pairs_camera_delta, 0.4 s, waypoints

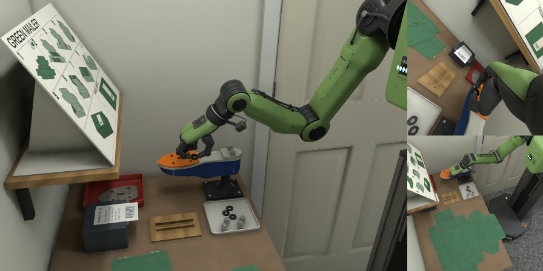R -27 65 1035, -4 76 65, -98 9 -17, 8, tips 18 31 107, 18 62 108, 6 45 65, -10 42 57. Base. Camera 1494, 0 -89 -46

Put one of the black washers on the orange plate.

position x=-62 y=-33 z=+55 rotation rx=+2.3 ry=+7.8 rz=+4.5 grip=-8 thumb thumb_x=+0 thumb_y=+3 thumb_z=-2 index index_x=+1 index_y=-5 index_z=-2 middle middle_x=+0 middle_y=+0 middle_z=+0 ring ring_x=+0 ring_y=-1 ring_z=+0 | base forward=+0 left=+0 turn_left=+0.1
